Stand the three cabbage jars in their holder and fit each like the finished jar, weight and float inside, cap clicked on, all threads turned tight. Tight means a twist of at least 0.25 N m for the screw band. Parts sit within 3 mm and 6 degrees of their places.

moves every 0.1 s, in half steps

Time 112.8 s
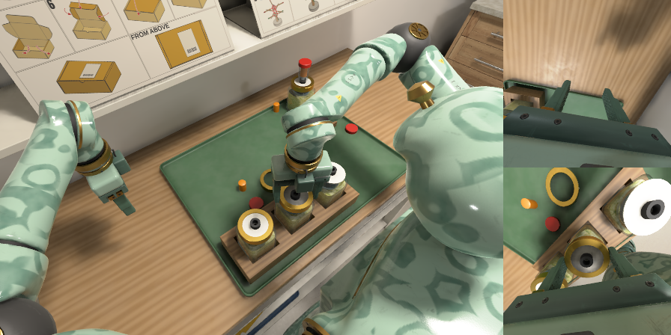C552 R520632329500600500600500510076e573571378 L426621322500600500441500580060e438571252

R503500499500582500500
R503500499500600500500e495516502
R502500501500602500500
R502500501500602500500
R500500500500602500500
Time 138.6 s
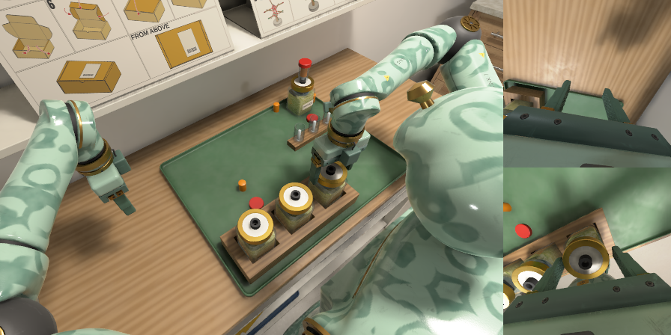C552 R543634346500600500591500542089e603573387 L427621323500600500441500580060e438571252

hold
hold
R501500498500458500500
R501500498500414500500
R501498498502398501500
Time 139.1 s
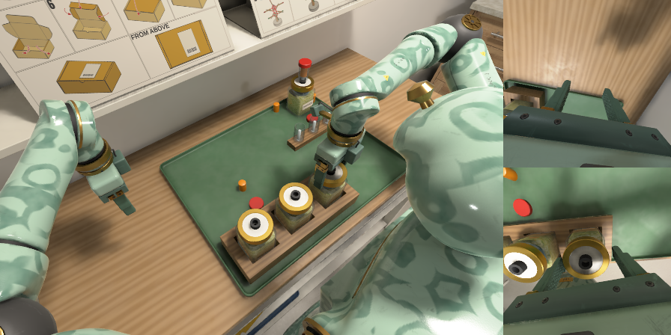C552 R543634346500600500565500576089e603572387 L427621323500600500441500580060e438571252

R500498500499404502500
R502500501500440500500
R502500501500478500500
hold
R501498498500502500460
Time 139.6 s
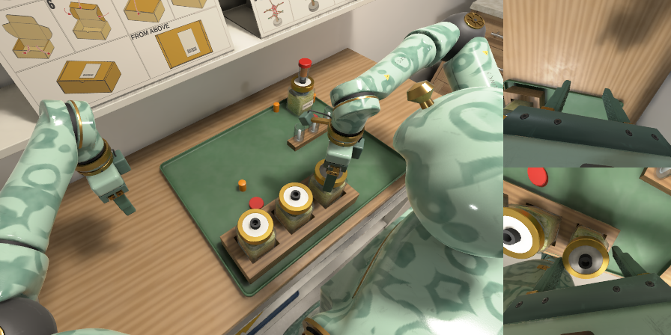C552 R543634346500600500532500595089e603571387 L427621323500600500441500580060e438571252

R501498498500502500460
R501500498500500500460
R500500500500500500490
R500500500500506500490
R502500501500542500490
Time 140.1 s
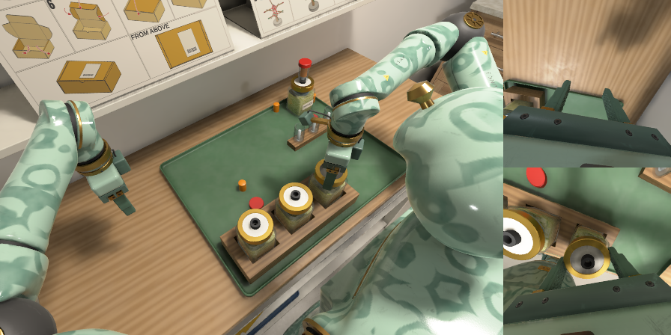C552 R543634346500600500538500593075e603571387 L426621322500600500441500580060e438571252

R502500501499580502500
R502500501499596502500
R502500501500598500500
R500500500500600500500
R502500501500600500500
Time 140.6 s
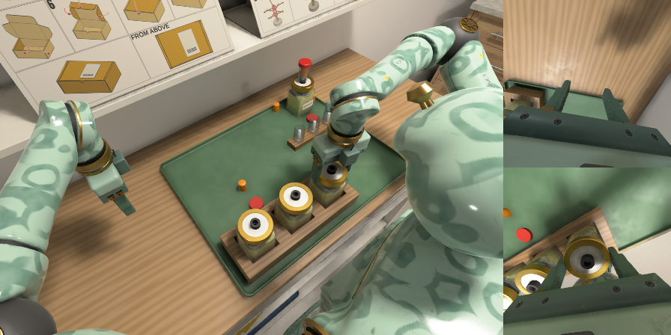C552 R543634346500600500596500528075e602574388 L426621322500600500441500580060e438571252

R502500501500598500500
R502500501502598501500
R502500501502598501500
R502500501502600501500
R502500501502600501500
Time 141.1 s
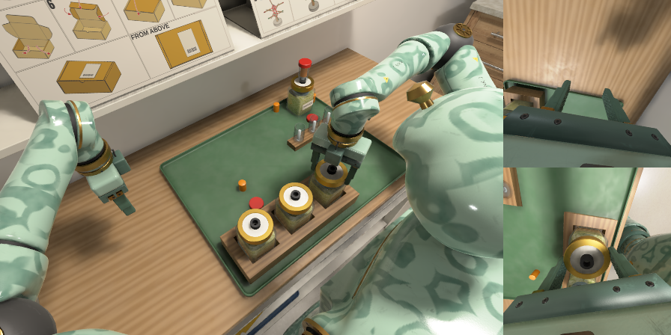C552 R543634346500600499585500447075e602577389 L426621322500600500441500580060e438571252

R502500501502600501500
R501500503502600501500e499506502
R501500503501600498500
R501500503503598499500
R502500501503598499500
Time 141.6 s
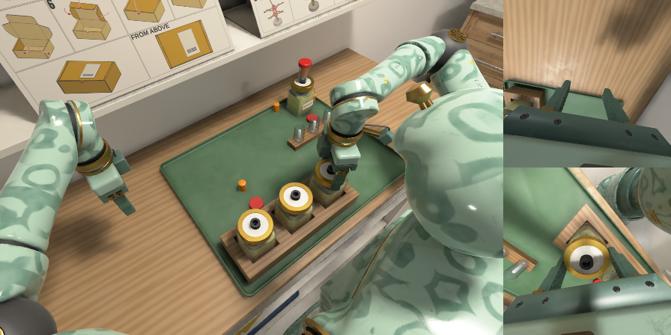C552 R543634346500600499498499400075e601580390 L426621322500600500441500580060e438571252

R502500501503598499500
R502500501503598499500
R504500501502598501500
R504500501503600499500
R502500501501598498500
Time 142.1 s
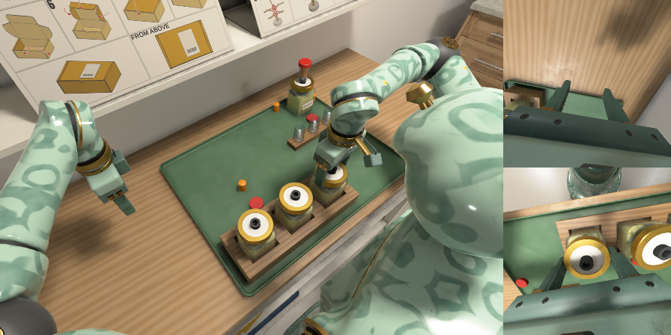C552 R543634346500600499419499442075e601585390 L426621322500600500441500580060e438571252

R502500501501594498500
R502500501501566498500
R502500501501536498500
R502500501501520498500
hold
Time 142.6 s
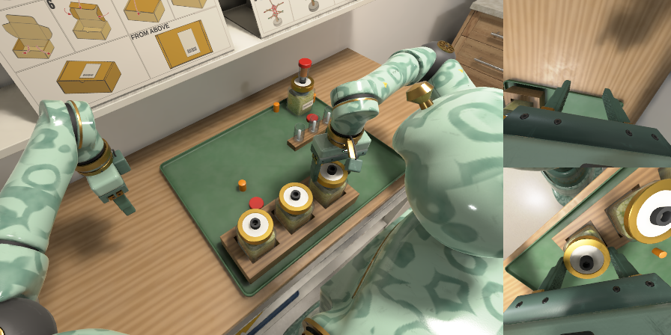C552 R543635346500600500403500476075e600587391 L426621322500600500441500580060e438571252

hold
hold
R502500501500510500514
hold
hold
hold
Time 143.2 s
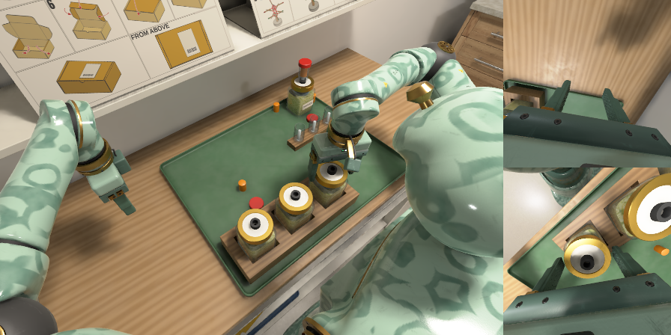C552 R543635346500600500402500480089e600588391 L427621323500600500441500580060e438571252

R500498500501478498500
R500498500500438500500
R501498498500410500500
R503500499500400500500
R501500498500400500500
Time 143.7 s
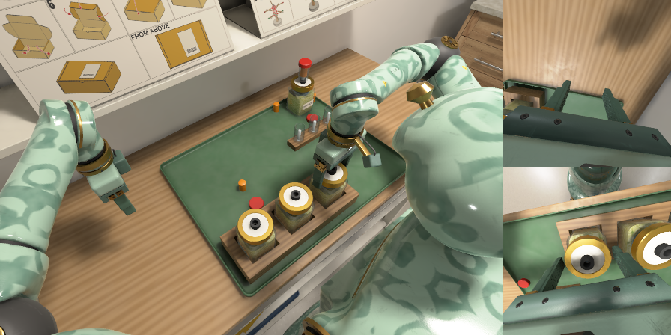C552 R543635346501600500430500429089e600584390 L427621323500600500441500580060e438571252

R500498500499400502500
R500498500501400503500
R503498499502398501500
R501498498500400500500
R500500500500400500500
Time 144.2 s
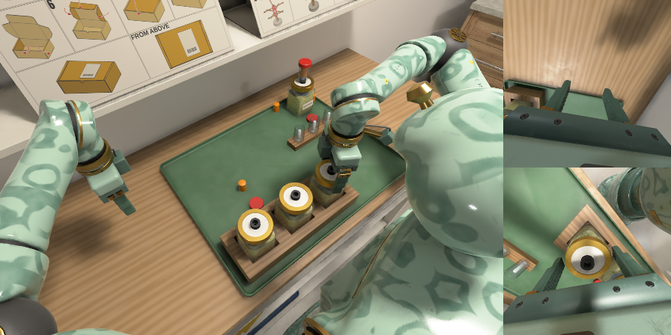C552 R543634346500600500518500402089e601580389 L427621322500600500441500580060e438571252

R502482501500420500500
R502452501500458500500
R505444516500480500500
R510460546500478500500
R515482573500470500463
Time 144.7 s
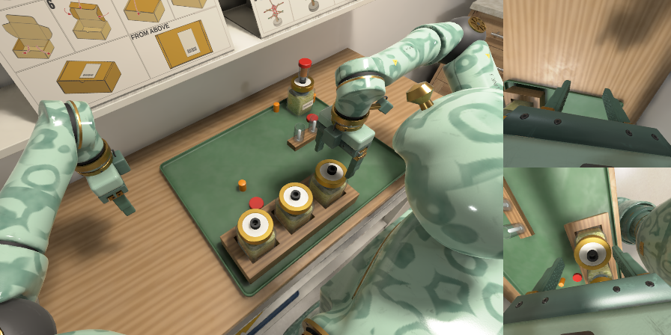C552 R544625351500600500559500419089e607573388 L426621322500600500441500580060e438571252

R517498586500468500500
R517506593500466500500
R512512595502466501500
R505518595502468501500
R501524596502466501500
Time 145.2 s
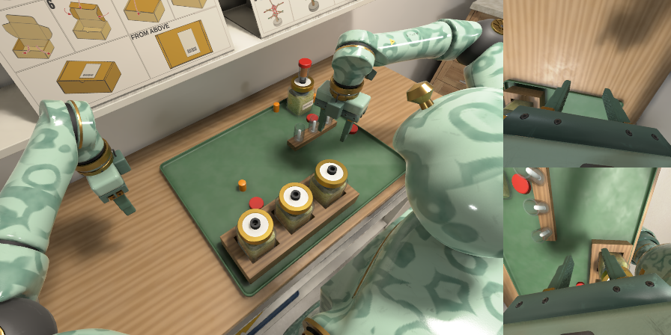C552 R548627373500600499579500439052e619575388 L427621322500600500441500580060e438571252

R497526594502466501500
R493526588502468501500
R492528584503466499500
R490530579503466499500
R491526569502468501500
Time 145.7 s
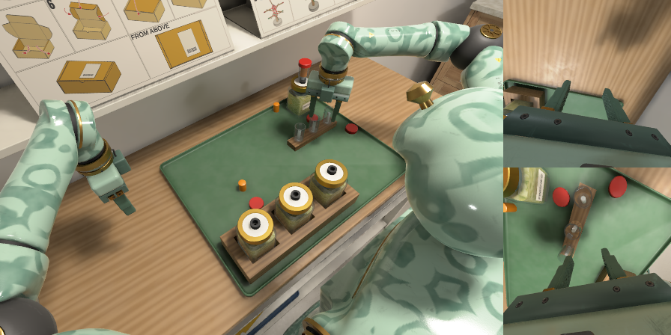C552 R546635400501600499595499469052e618578389 L427621323500600500441500580060e438571252

R490524560502470501500
R493518544502478501500
R495508521
R499502504502498501500
hold
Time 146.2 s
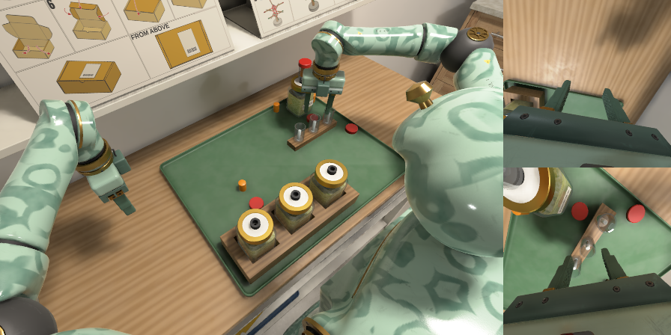C552 R545639409500600500599500485052e614580389 L427621323500600500441500580060e438571252

hold
hold
R503522499
R503544499
R502558501
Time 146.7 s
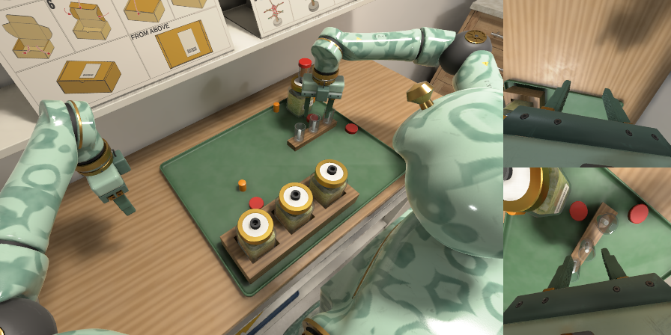C552 R545642409500600500599500485052e615582390 L427621322500600500441500580060e438571252

R502558501500500500497
R501548498500500500497
R501530498502500501497
R500514500
R502504501500500500497
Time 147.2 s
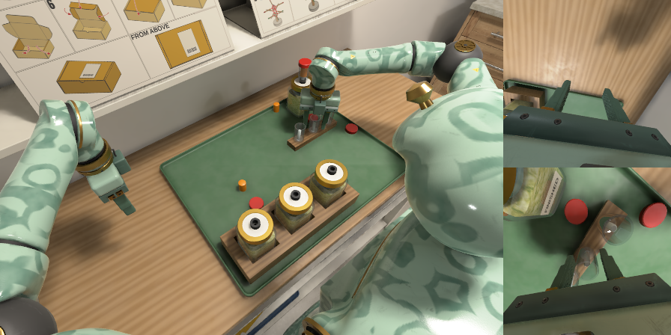C552 R545654409500600500599500485046e614588391 L427621323500600500441500580060e438571252

hold
R501500498500500500497
hold
R500498500500500500497
hold
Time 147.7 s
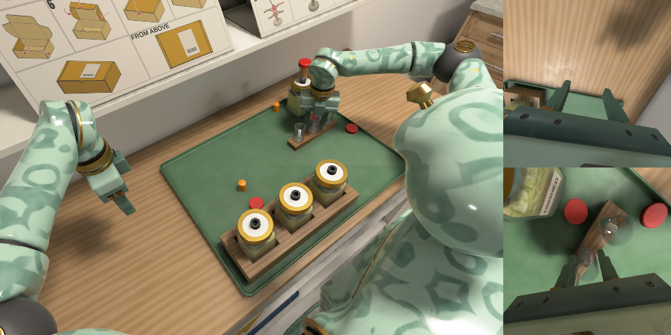C552 R545655409500600500599500485037e614588391 L427621323500600500441500580060e438571252

R501498498500500500497
hold
R500498500500500500497
hold
R501500498500500500497
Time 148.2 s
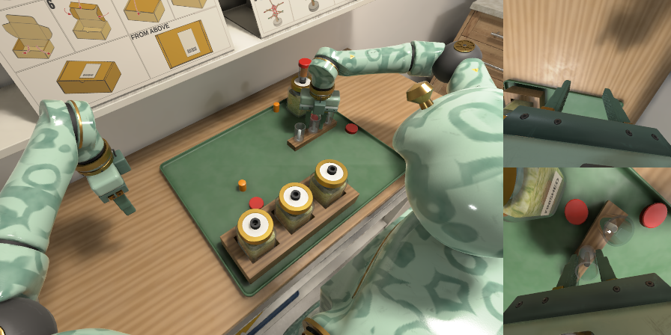C552 R545655409500600500599500485032e614588391 L427621323500600500441500580060e438571252

hold
R503494499
R501468496
R500438487
R501428460
R503432436
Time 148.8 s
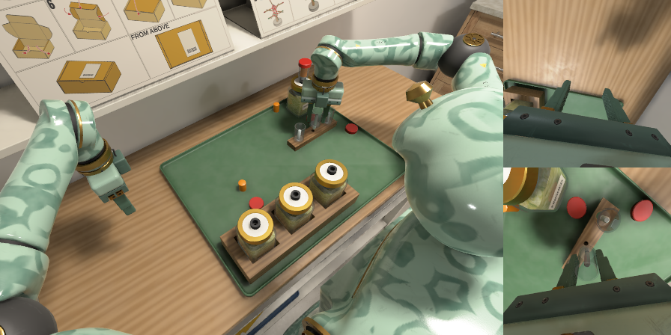C552 R545646407500600500599500485033e616582390 L427621323500600500441500580060e438571252

R503438423
R505444417
R507448413
R507452412
R505454411
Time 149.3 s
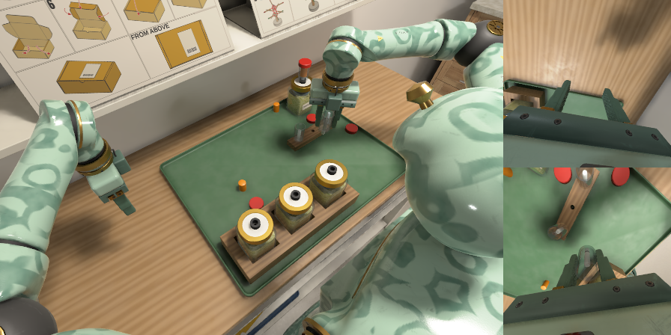C552 R546630386500600501599500485032e619575388 L427621323500600500441500580060e438571252

R504454410
R502454410
R499454411e481464489
R496458408e468466489
R492466408e456474491
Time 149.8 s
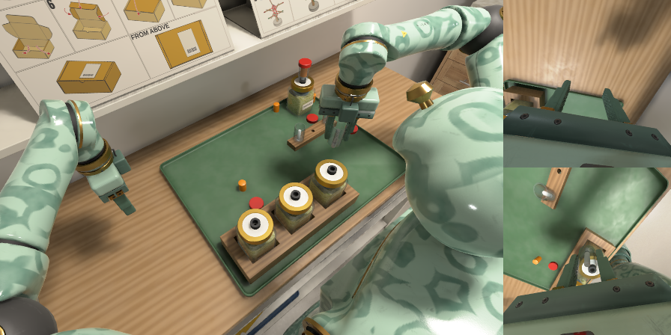C552 R546618362500600501599500485032e614567385 L427621323500600500441500580060e438571252

R487484421e453484494
R485498440
R490504463
R495502484
R500500494
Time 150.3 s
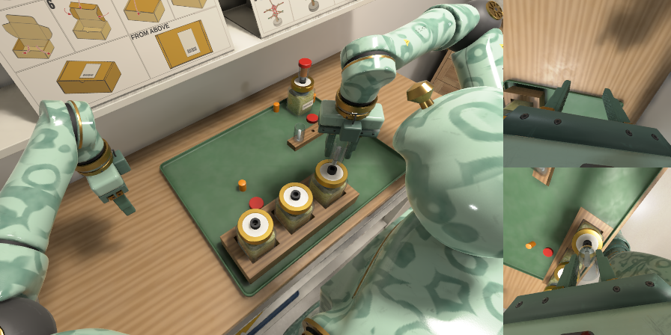C552 R543615346500600500599500485032e605564384 L426621323500600500441500580060e438571252

hold
hold
hold
hold
R501510503
R502520505
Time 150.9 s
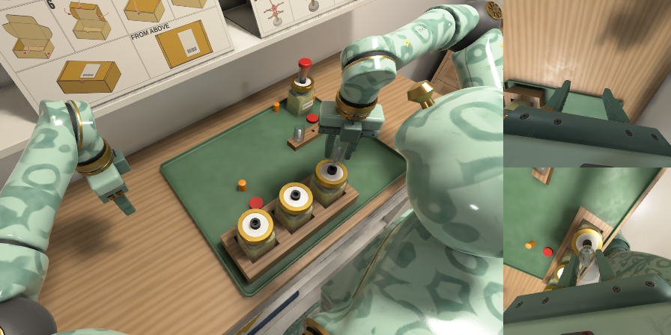C552 R543616346500600500599500485032e605565384 L427621322500600500441500580060e438571252

R501528503
R502530501
R501528498
R501524498
R500514500
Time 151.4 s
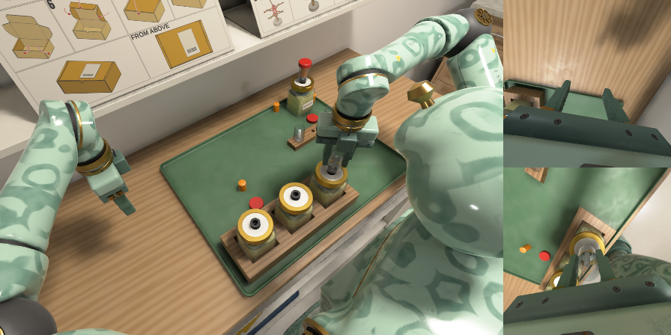C552 R543623346500600500599500485032e604569386 L427621323500600500441500580060e438571252

hold
hold
R500500500500500500513
hold
hold
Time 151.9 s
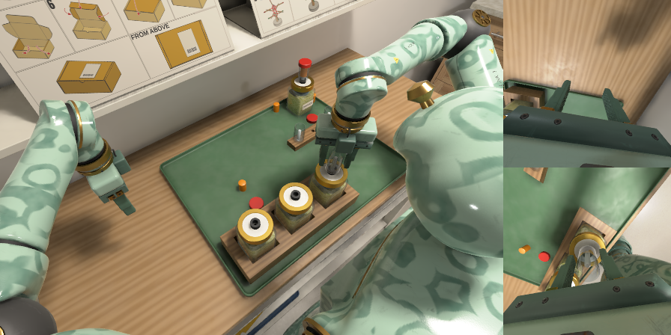C552 R543624347500600500599500485046e604569386 L427621323500600500441500580060e438571252

hold
R503492499
R503462499
R503434503
R510452533
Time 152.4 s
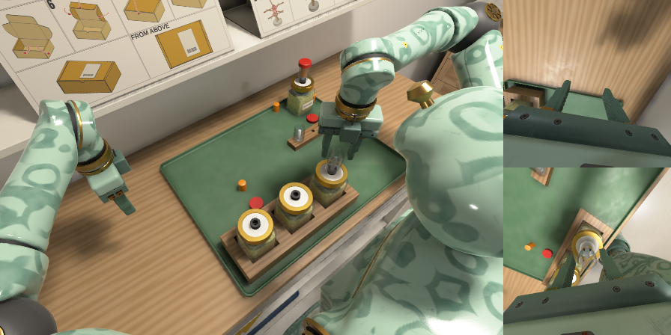C552 R544615348500600500599500485046e605565385 L426621322500600500441500580060e438571252

R517488567
R522518590
R521532598500500500506
R520536602
R520538602
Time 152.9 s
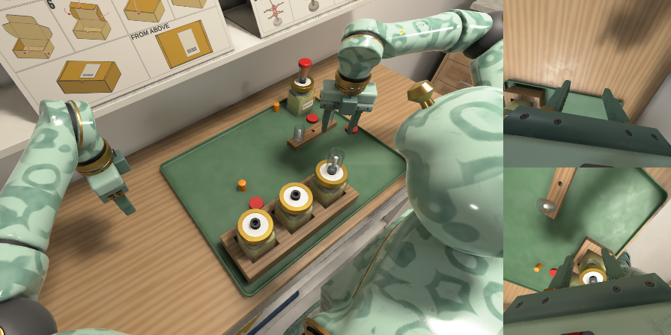C552 R549620370500600499599500485052e619570386 L427621323500600500441500580060e438571252

R519540604
R520542602
R522542601
R523542599
R522538601
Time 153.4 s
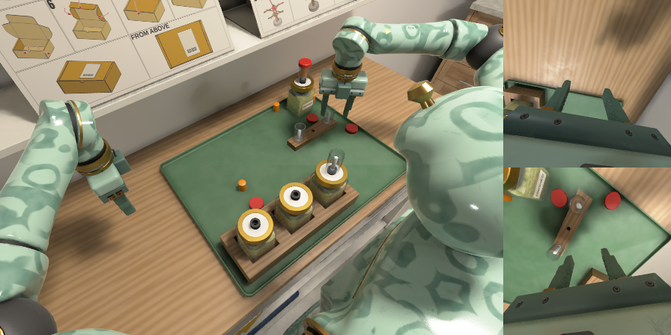C552 R555633400500600499599500485052e626577387 L427621323500600500441500580060e438571252

R520536600502500501500
R515530590
R511522572
R506510542
R502504518
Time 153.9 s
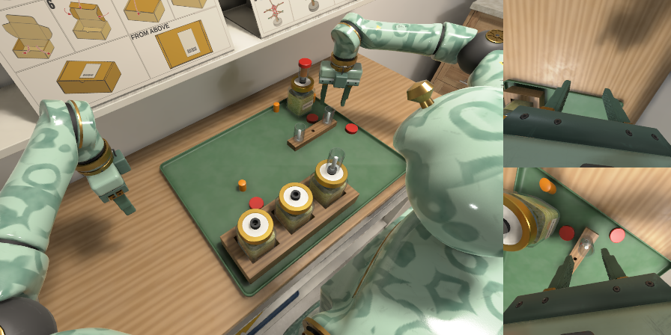C552 R558639418500600499599500485052e624581388 L427621323500600500441500580060e438571252

hold
R499500497502500501500
hold
hold
R502498501
hold
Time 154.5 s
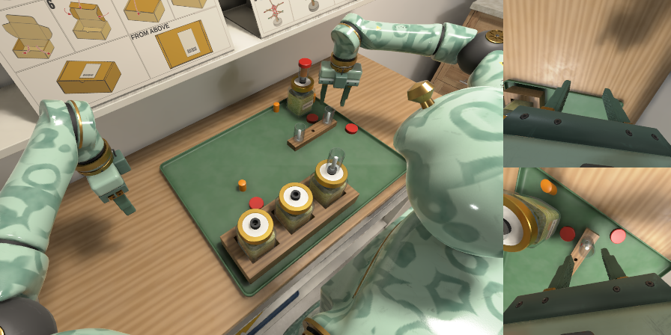C552 R558639419500600500599500485052e624581388 L427621323500600500441500580060e438571252

R500502500
R500522500
R500544500
R500556500
R499556502500500500497
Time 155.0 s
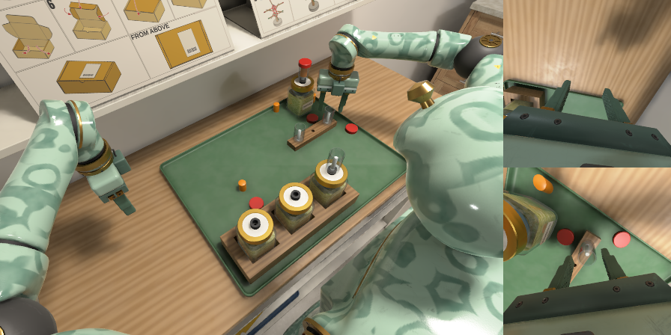C552 R558647419500600500599500485052e624585389 L427621323500600500441500580060e438571252

R500544500500500500497
R501530498502500501497
R503516499502500501497
R502504501500500500497
R500498500500500500496
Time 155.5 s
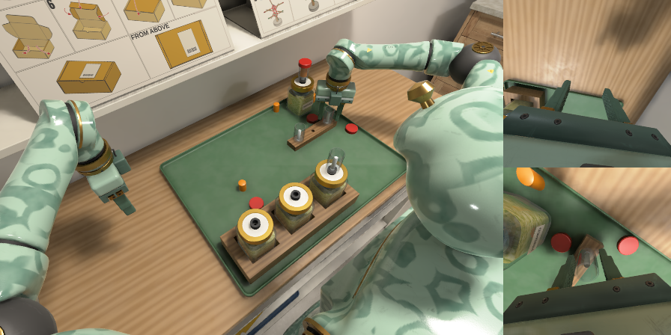C552 R558655419500600500599500485044e624588390 L427621323500600500441500580060e438571252

hold
R501498498500500500497
hold
R501500498500500500497
hold
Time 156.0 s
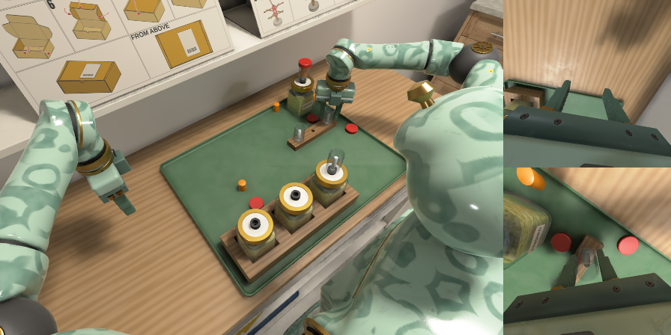C552 R558655419500600500599500485036e624588390 L427621323500600500441500580060e438571252

R500498500500500500497
hold
R501498498500500500497
hold
R502500501500500500497
R500494500500500500497
